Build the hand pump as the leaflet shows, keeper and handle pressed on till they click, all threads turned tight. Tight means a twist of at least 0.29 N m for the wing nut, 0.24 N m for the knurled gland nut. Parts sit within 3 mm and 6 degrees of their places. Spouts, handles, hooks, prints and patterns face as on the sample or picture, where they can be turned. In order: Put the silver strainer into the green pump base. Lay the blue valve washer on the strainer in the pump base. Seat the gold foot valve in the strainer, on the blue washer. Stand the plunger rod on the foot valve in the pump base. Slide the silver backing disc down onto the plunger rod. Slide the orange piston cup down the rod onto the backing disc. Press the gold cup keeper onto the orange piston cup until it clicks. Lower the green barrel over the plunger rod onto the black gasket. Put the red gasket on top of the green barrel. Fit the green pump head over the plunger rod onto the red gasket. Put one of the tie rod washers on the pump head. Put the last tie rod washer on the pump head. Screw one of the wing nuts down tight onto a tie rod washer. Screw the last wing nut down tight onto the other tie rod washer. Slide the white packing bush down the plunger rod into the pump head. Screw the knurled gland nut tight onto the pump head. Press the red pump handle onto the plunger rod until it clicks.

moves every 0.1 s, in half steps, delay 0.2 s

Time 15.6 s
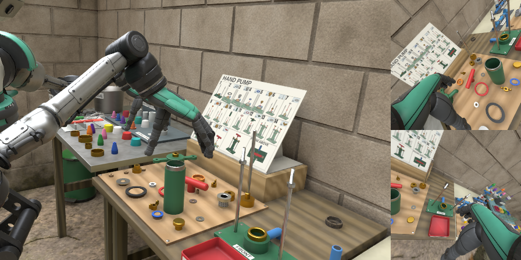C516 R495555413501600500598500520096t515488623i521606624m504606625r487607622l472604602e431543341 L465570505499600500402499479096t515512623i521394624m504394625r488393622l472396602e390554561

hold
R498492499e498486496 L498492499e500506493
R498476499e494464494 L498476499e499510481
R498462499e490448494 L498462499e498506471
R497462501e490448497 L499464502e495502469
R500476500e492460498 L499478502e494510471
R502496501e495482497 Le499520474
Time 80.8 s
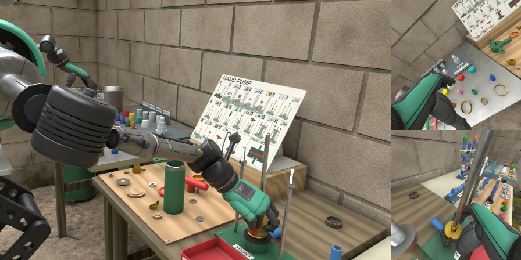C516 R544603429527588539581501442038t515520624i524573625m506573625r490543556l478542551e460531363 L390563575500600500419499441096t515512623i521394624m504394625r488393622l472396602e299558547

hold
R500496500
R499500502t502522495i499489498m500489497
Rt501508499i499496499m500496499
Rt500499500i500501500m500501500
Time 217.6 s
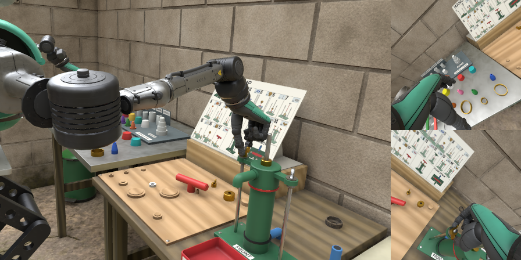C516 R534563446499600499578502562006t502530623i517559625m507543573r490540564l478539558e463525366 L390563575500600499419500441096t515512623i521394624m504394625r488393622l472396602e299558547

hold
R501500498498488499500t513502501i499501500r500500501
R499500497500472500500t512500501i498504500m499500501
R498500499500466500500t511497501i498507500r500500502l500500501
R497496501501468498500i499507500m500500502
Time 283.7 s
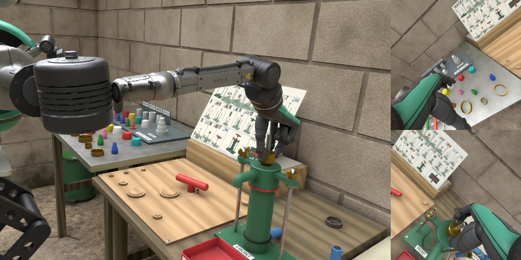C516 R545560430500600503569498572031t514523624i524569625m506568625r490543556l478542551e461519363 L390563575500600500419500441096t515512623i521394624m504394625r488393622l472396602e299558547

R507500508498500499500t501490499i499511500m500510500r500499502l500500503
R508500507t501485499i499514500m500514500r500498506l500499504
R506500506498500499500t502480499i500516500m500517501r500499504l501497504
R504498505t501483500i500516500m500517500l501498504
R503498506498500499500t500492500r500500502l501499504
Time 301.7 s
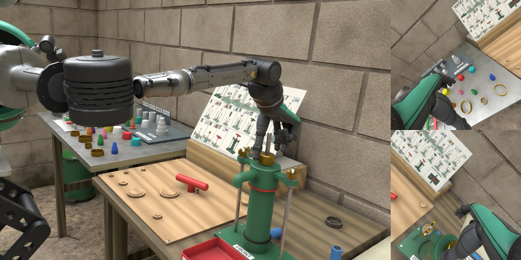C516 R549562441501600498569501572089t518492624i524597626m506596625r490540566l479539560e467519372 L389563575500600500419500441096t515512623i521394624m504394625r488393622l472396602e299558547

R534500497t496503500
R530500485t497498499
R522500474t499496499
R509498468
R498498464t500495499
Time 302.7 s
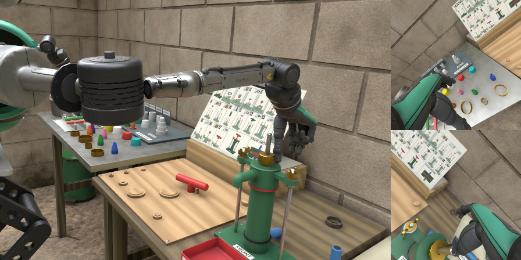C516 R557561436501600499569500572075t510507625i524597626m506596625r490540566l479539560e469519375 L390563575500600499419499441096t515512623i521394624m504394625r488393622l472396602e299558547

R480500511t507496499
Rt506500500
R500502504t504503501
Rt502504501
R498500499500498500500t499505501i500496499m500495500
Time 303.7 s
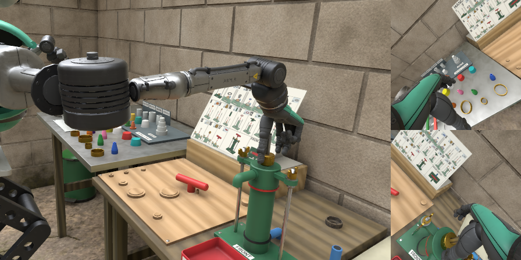C516 R549561435501600499566500575077t515495624i524587625m506587625r490540566l479539560e465520369 L390563575500600500419500441096t515512623i521394624m504394625r488393622l472396602e299558547

R491498492500490500500t500505500i500496500m500496500r500501500l501500500
R492498493500490500500t500505499i500495500r500500501l501500500
R493498492500488500500t500507499i500496500l500500501
R492500491500488500500t500508500i500499500
R491500492500488500500t500511500i499494499m500494499r500500498l500500499
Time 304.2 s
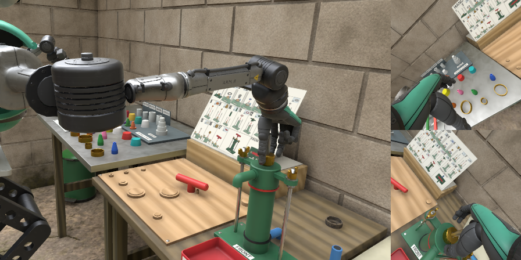C516 R547561433502600499557500582059t515505624i524579625m506579625r490540566l479539559e464520367 L390563575500600500419500441096t515512623i521394624m504394625r488393622l472396602e299558547

R491500492500488500500t500502500i500499500m500499500r499500500l500500499
R493498492500490500500t500503500i500499500m500499500
R498498496500490500500i500503500m500503500r500500501l500500501
R498500499500488500500i500502500m500502500
R500500500500488500500
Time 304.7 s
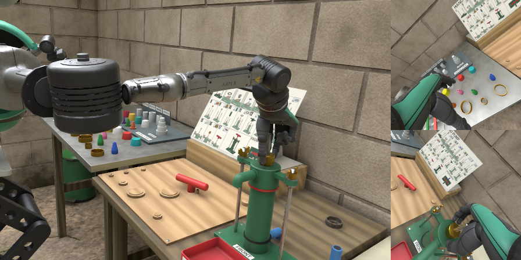C516 R545561430502600499548500588046t515514624i523576625m506576625r490540566l479539559e463520366 L390563575500600500419500441096t515512623i521394624m504394625r488393622l472396602e299558547

R500500500500490500500
hold
hold
hold
Rt500505500i500495500m500496500
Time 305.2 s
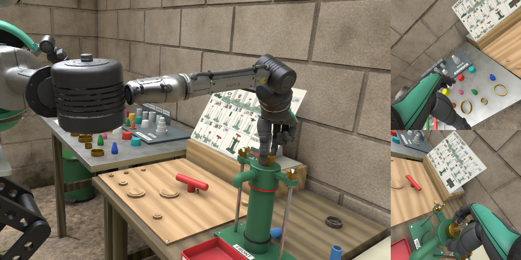C516 R545561430502600499540500592047t515516624i523578625m506578625r490540566l479539560e464520367 L390563575500600500419500441096t515512623i521394624m504394625r488393622l472396602e299558547

Rt500511500i500490500m500490500
Rt500512500i500488500m500489500
Rt500501500i500498500m500499500
Rt500507498i500499499m500500499r500500498l500500499
Rt501517495i499495498m500495497r500500497l501500497
Rt502525492i499490497m500490496r500500497
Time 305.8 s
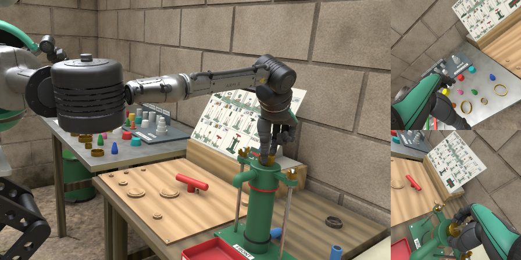C516 R545561430502600499540500592030t515523625i524568626m506569625r490540566l479539560e464520367 L390563575500600500419500441096t515512623i521394624m504394625r488393622l472396602e299558547

Rr500500497l501501497
Rt502525492i499488497m499489497r500500497
Rr500500497l500500498
Rr500500497l500500498
Rm500490497l500500498
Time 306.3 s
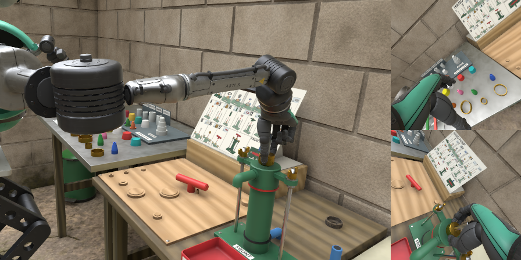C516 R545561430502600499540500592027t516526624i524568625m506568624r490540562l479540556e464520367 L390563575500600500419500441096t515512623i521394624m504394625r488393622l472396602e299558547

Rr500501497l500501498
R501498503500506500500
R501496503499520502500l500501498
R501496503499528502500r499501499
R502496501500532500500
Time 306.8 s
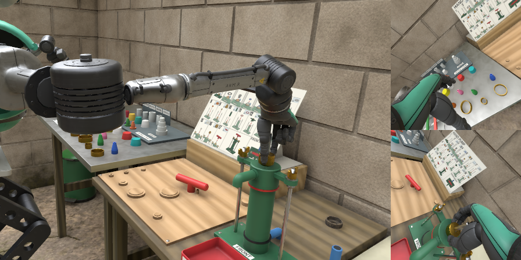C516 R545561430502600499542500591027t516525624i524567625m506568624r490541558l479541553e464520367 L390563575500600500419500441096t515512623i521394624m504394625r488393622l472396602e299558547

R502496501500534500500
R502496501500534500500t506525492r500501499l500501499
R502496501500534500500
R504496500500534500500t509525492r500502499
R503496499500530500500
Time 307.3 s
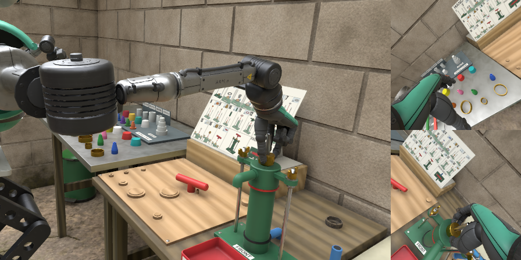C516 R545561430501600498565501576026t511526624i525566624m506568624r490542557l478541551e461520364 L390563575500600500419500441096t515512623i521394624m504394625r488393622l472396602e299558547

R503496499500522500500t511526491
R503496499500516500500
R503496499498514499500t512526492i497491497
R503496499497514501500
R503496499499514502500t513526491m499489496
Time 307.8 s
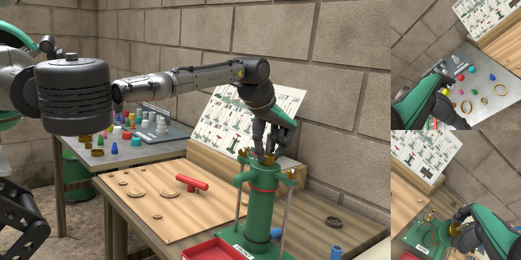C516 R545561430500600499580501560025t510526623i525565624m506568624r490543556l478542551e460520363 L390563575500600500419500441096t515512623i521394624m504394625r488393622l472396602e299558547

R500500500501496498500
R500500500501492498500t515526491
hold
hold
hold
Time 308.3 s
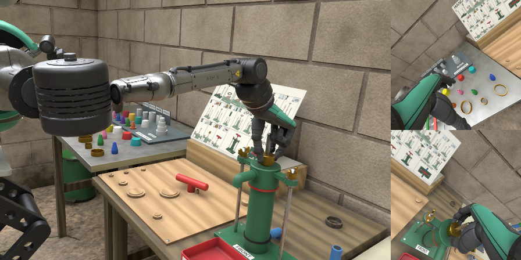C516 R545561430501600499581500558025t511526624i524566624m505568624r490543556l478542551e460520363 L390563575500600500419500441096t515512623i521394624m504394625r488393622l472396602e299558547

R500498500500494500500t509516496i498494499m500493498
R500496500500486500500t502503500i500499500m500499500
R500482500t499499500i500501500m500501500
R499466502t499499500i500501500m500501500
R495454513500500500500t499499499i500502499m500502499
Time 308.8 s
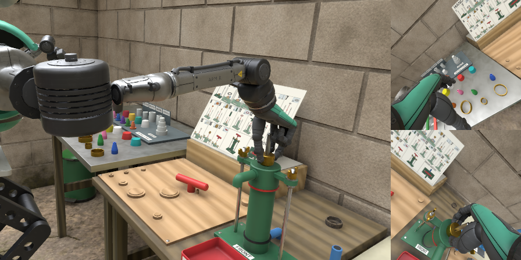C516 R545561430501600499577500564028t512524624i525567625m505569625r490543556l478542551e460520363 L390563575500600500419500441096t515512623i521394624m504394625r488393622l472396602e299558547

R490456524498498499500t500497500i500504500m500504500r500499501l500500501
R490468529t502493500i500507500m500507500r500498504l500498504
R493480524500498500500t503495501i499506501m501504501r500499503l501497504
R497492512r500498506l501499503
Rr500500504l501498503
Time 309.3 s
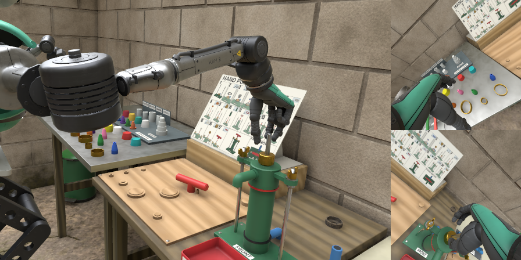C516 R543551435501600498577500564039t512519624i524573625m505575625r490542558l478541553e462519365 L390563575500600500419500441096t515512623i521394624m504394625r488393622l472396602e299558547

Rt501500500i500501500r500500504l501498503
R498500499r500500502l501499503
Rm500501500r500500502
Rt500497500i499505501m500496498r500499501l500501501
Rt500488501i497514502m499483488r500499501
Rt500478500i495523500m499470468r500499501l500501501
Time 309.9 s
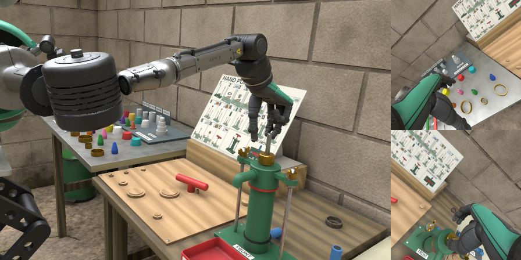C516 R543550436501600498576500565042t515518625i524576625m506575625r490541564l479538558e463518366 L390563575500600500419500441096t515512623i521394624m504394625r488393622l472396602e299558547

Rt500475498i494523497m500475459r500500501
Rt501482498i495515497m501487468l500500501
Rm501498483
Rm500500492
Ri499500500
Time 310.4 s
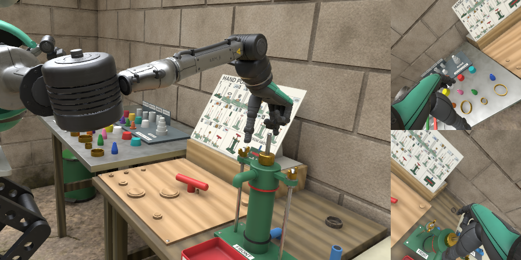C516 R543551436501600498576500565068t515491624i517604624m506543582r490540566l479539559e463518366 L390563575500600500419500441096t515512623i521394624m504394625r488393622l472396602e299558547

R498498503t499506501i499497501m500500498
R489498519t499512501i499492501
R480500539t500515501i500489502
R470508564t500513500i500488500
R463516580t500512500i500488500
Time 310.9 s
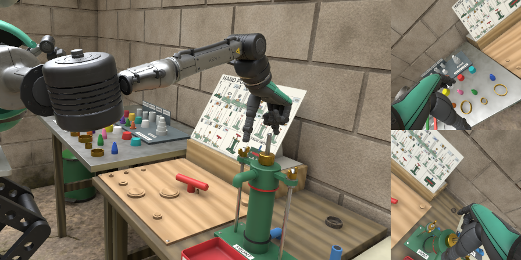C516 R542550438501600498576500565063t515495624i515602625m506544574r490540566l479539560e463518366 L390563575500600500419500441096t515512623i521394624m504394625r488393622l472396602e299558547

R459526590500498500500t500513500i500489500
R458532592500496500500t500515500i500488500e523500536
R457540591502492501500t500512500i500488500
R453542588503490499500t500508500i500488500
R452552583501488498500t500501500i500496500
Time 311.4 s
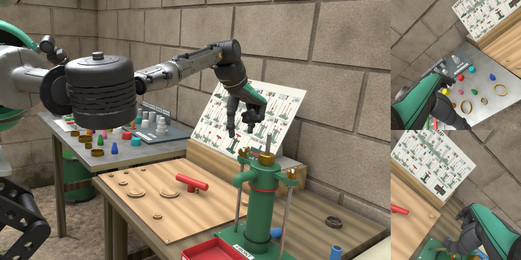C516 R532556459501600498575500566031t515516624i515582626m506544574r490540566l479539560e468519373 L390563575500600500419500441096t515512623i521394624m504394625r488393622l472396602e299558547

R451558576501488498500t501510498i501488498m500500498r500500498l500500498
R453564572503488499500t500501500i500497500m500500501r500500501l501500500
R454566571504488498500t501507498i501491498m500500499r500500499l500500499e513520538
R453568570502488497500t499496501i499502501m500500501r500500501l500500501e513518542
R454570568501488498500e512522546
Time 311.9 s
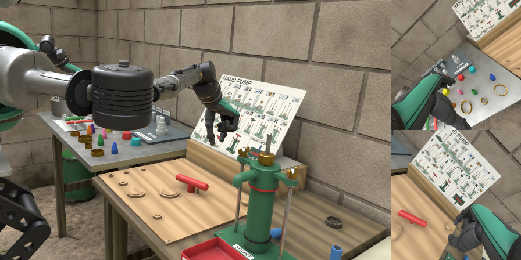C516 R519571482502600500568499573012t515528624i516567625m506543573r490540565l479539559e473524384 L390563575500600500419500441096t515512623i521394624m504394625r488393622l472396602e299558547

R456576564500490500500i499504501e510530550
R459578559503494499500t500499500e507532548
R469578545
R481574528
R490558513
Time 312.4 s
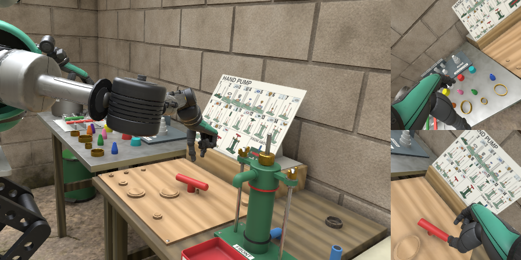C516 R507591500503600501561497580017t515524625i515569626m506543574r490540566l478539560e476530397 L390563575500600500419500441096t515512623i521394624m504394625r488393622l472396602e299558547

R496540502
R500520500
hold
R500498500
hold
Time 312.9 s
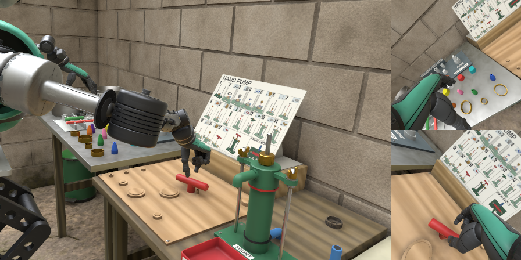C516 R504605504503600502560497580017t515524624i515569625m506543574r490540566l478539560e475537402 L390563575500600500419500441096t515512623i521394624m504394625r488393622l472396602e299558547

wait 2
R501516498
R499532497497498501500
R498536499
R500530500500500500500
R501516498
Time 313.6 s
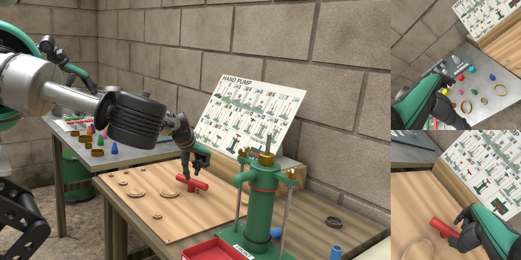C516 R504608504503600501560497580017t515524624i515569625m506543574r490540566l478539560e475538402 L390563575500600500419500441096t515512623i521394624m504394625r488393622l472396602e299558547

R501504498
hold
Rt500503500i500497500
Rt500505500i500495500
Ri500494500
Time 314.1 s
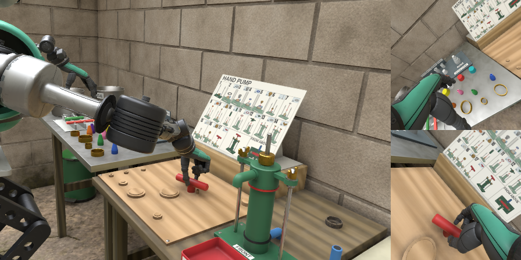C516 R504612503503600501560497580017t515524624i515569625m506543574r490540566l478539560e474540403 L390563575500600500419500441096t515512623i521394624m504394625r488393622l472396602e299558547

Rt500504500i500494500
Rt501500500i500498500
Rt501508498i501491497m500500499r500500499l500500499
Rt502516495i503484494m500500497r500500497l501500497
Rt502522492i504480492
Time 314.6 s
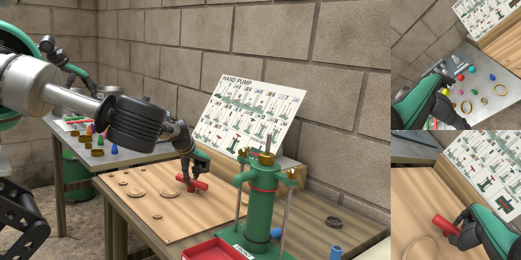C516 R504612504503600501560497580011t515528625i515564626m506543574r490540566l478539560e474540403 L390563575500600500419500441096t515512623i521394624m504394625r488393622l472396602e299558547

R500496500i503481493m500500497r500500497l501501497
R498480499t501521493m500500497r500500497l501501497
R501458498i503480493m500500497r500500497
R504432493m500500497r500500497l500500498e506466485
R508414486
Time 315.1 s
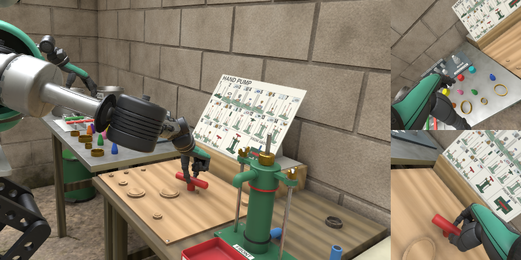C516 R504610503503600501560497580008t515530624i515563625m506544570r490540561l479540555e475539402 L390563575500600500419500441096t515512623i521394624m504394625r488393622l472396602e299558547

R516408472t503521493m500500497r500501497l500500498
R523408460
R527408453m500500497l500501498
R529410450500502500500t504521493m500501498r499501499
R532412449500506500500e491466460
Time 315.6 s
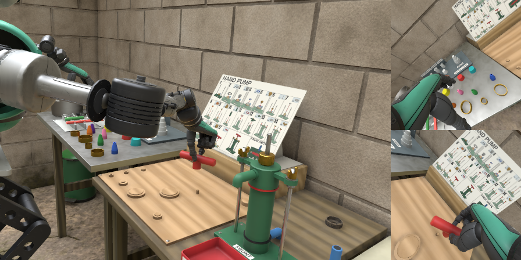C516 R509586496503600501560497580008t514530624i517563625m506544565r490541558l479540552e475530394 L390563575500600500419500441096t515512623i521394624m504394625r488393622l472396602e299558547

R530412448499508502500e491466464
R531412446499508502500t504521493m500501499r500501499l500501499e490470466
R532418445499508502500e489476471
R533418443500510500500e488478472
R535420439500512500500e487480471
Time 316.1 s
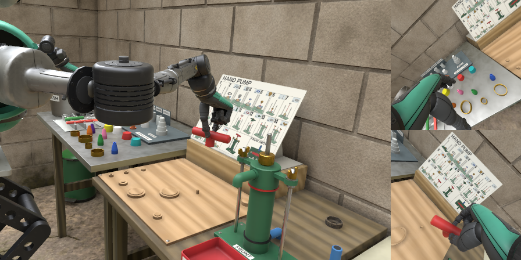C516 R517562482503600501565497576009t515530624i517563625m506545563r490542556l478542551e473521383 L390563575500600499419500441096t515512623i521394624m504394625r488393622l472396602e299558547

R535424435497512501500
R537428432497510501500
R539434428500510500500
R540438424500512500500t505521493r500501500
R540444419500512500500
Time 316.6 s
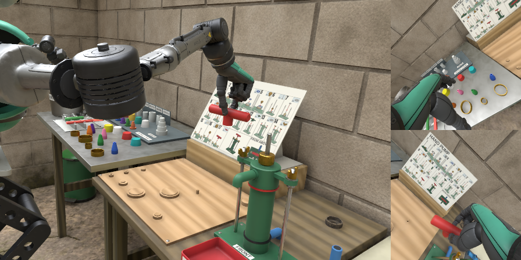C516 R527542464503600500572498569009t515530624i517563625m506545563r490542556l478542551e469516376 L390563575500600500419500441096t515512623i521394624m504394625r488393622l472396602e299558547

R541450417500510500500
R545462415498510499500
R547478414498508499500
R543500421500506500500
R535520435500506500500
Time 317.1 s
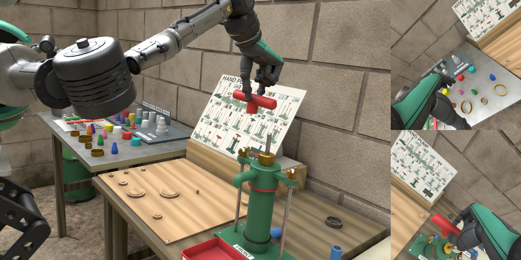C516 R538529442503600500579498561009t518530624i517563625m506545563r490543556l478542550e466514370 L390563575500600500419500441096t515512623i521394624m504394625r488393622l472396602e299558547

R522532462
R509532484
R502520497
hold
R497498501
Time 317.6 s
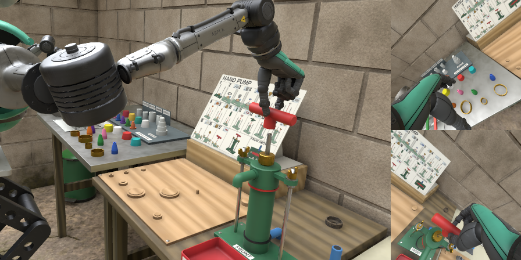C516 R545535430503600500581498559009t518530624i517563625m506545563r490543556l478542550e463516366 L390563575500600500419500441096t515512623i521394624m504394625r488393622l472396602e299558547

hold
R500500500t502525491i502476490l500500501
R501504498499500497500t504538482i506464481m500499501
R501510498496498495500t505542478i508460477
R500508500t504542477i509459476
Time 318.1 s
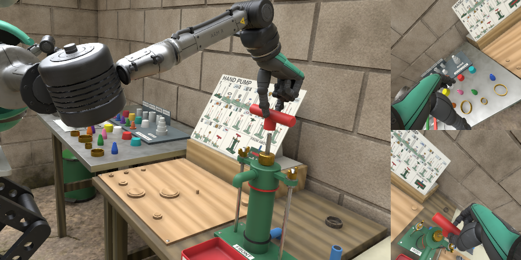C516 R545535430503600500581498559008t518530624i515563625m506545563r490543556l478542551e463516366 L390563575500600500419500441096t515512623i521394624m504394625r488393622l472396602e299558547

R500506500m500501499
R500508500t503541478
R500512500l501500500
R500516500
R500518500
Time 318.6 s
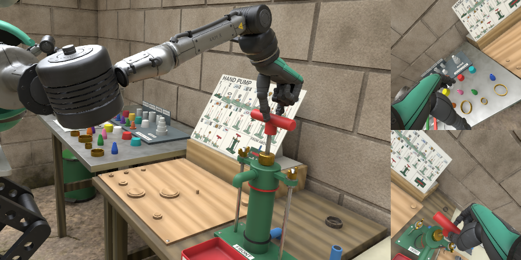C516 R545538430505600498580497560007t518532624i515564625m506545563r490543556l478542551e462517365 L390563575500600500419500441096t515512623i521394624m504394625r488393622l472396602e299558547

R500518500
R500518500
R500518500
R500520500500500500500
R500522500
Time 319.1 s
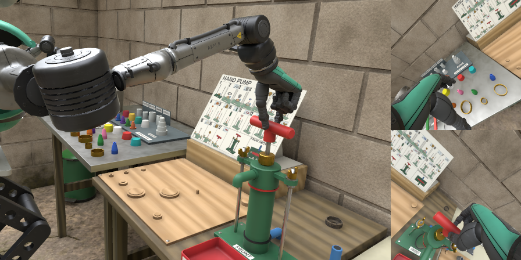C516 R545542430506600498580497560007t518532624i515564625m506545562r490543556l478542551e461518364 L390563575500600500419500441096t515512623i521394624m504394625r488393622l472396602e299558547

Rt503539479i510457475
hold
R503520499
R503522499
R503528499
R503534499
Rt503540479i509457476
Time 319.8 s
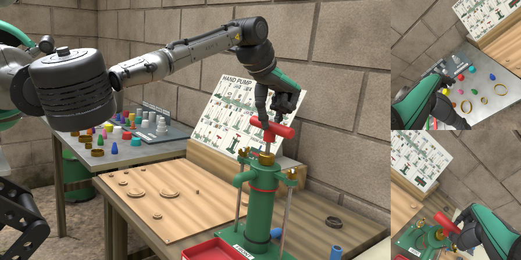C516 R545542430507600499580495560007t517533623i515564625m506545562r490543556l478542551e461518363 L389563575500600500419500441096t515512623i521394624m504394625r488393622l472396602e299558547

R504534500
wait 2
R502516501499500502500
R500502500500500500500
R500498500
R500496500
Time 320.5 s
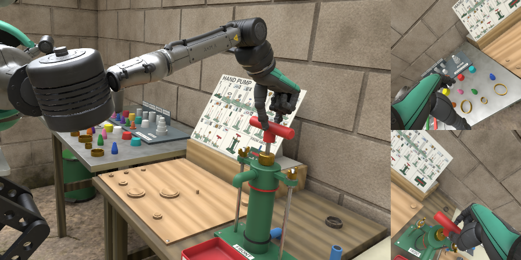C516 R544543430507600499580495559006t517534623i515565625m506545562r490543556l478542551e460518363 L389563575500600500419500441096t515512623i521394624m504394625r488393622l472396602e299558547

hold
R499496502
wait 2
R499498502500496500500
R498498499500492500500
R498500499500488500500
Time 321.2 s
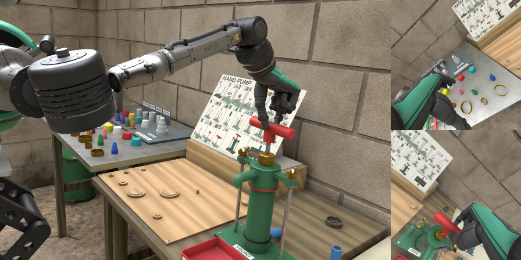C516 R545542429507600499580495559006t517534623i515565625m506545562r490543556l478542551e460518363 L390563575500600500419500441096t515512623i521394624m504394625r488393622l472396602e299558547

R500500500500486500500
R499500502500488500500
R499500502500492500500
hold
R500500500500498500500
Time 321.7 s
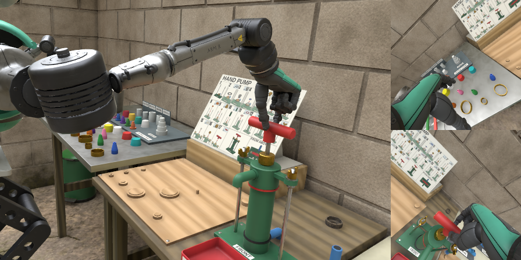C516 R545542429507600500574495567006t517534623i515565625m506545562r490543556l478542551e460518363 L390563575500600500419500441096t515512623i521394624m504394625r488393622l472396602e299558547

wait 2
Rt502531486i507465484
Rt500511497i502487497
Rt500499500i500501500
Ri500502500
Rt500499500i500502500
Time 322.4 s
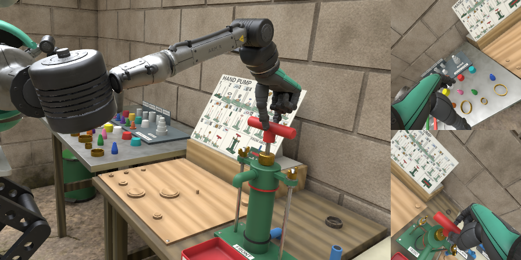C516 R545542429507600500573495569007t517533624i515565625m506545562r490543556l478542551e460518363 L390563575500600500419500441096t515512623i521394624m504394625r488393622l472396602e299558547

Rt500499500i500502500
Rt500494500i500504500m500499502r500499501l500499501
Rt499492500m500499505r500500503l500500503
Ri500501500m500499506r500498505l500499504
Rt498498501i500498500m500500506r500499503
R498496499m500500503r500497504l501497504
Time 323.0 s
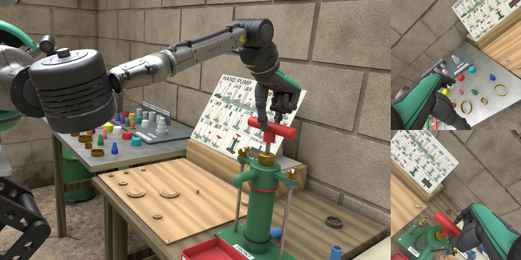C516 R545542429507600500573495569017t517526624i515571626m506544565r490543558l478541552e460518363 L390563575500600500419500441096t515512623i521394624m504394625r488393622l472396602e299558547

R498480499t499501500m500500502r500498504l501498503e503492499
R498462499m500500502l501499503e504486505
R490444494r500500502
R477436484t500498500i500502500m500500502l500500501
R456440468t500492500i500508500m500500502r500501501l500500501
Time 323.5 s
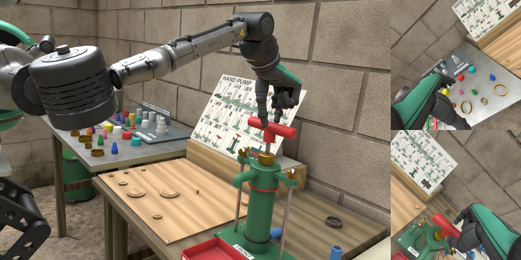C516 R544538429507600500573495569017t515524624i515570626m507544571r490539564l479539558e461517363 L390563575500600500419500441096t515512623i521394624m504394625r488393622l472396602e299558547

R440450456t500487500i500513500
R438458455t500488500i500511500m500500502
R446466462t500492500
R460476472
R473484482
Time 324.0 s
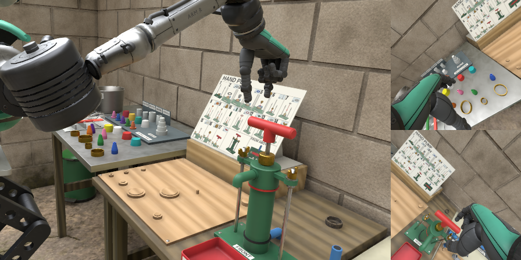C516 R532524421507600500573494568035t515513624i515582626m507544573r490540566l479539559e454516357 L390563575500600500419500441096t515512623i521394624m504394625r488393622l472396602e299558547

R487492490
hold
hold
hold
hold
